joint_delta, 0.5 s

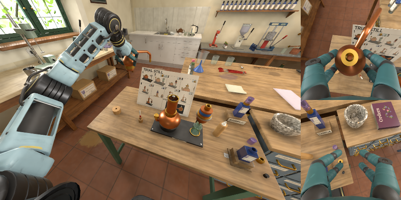R joints 73 106 -69 113 -101 62 -59, 449 -538 228, 54 -19 -82, -34 -94 0, 39, tips 19 -28 131, 19 28 131, -19 28 131, -19 -28 131. L joints 94 42 -58 75 -116 93 -62, 651 293 382, 58 3 -81, 4 -100 -1, 54, tips 19 34 130, 19 -36 131, -19 -36 131, -19 34 131. Torso joints 679. Base. Head 16 41. Camera 134 22 587, 72 21 -66, 27 -96 0

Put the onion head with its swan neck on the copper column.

R500500500500500499500501t500500500i500500500m500500500r500500500 L471481533605613485388485t499476494i501540486m501540486r501462486 B500500500 E500500
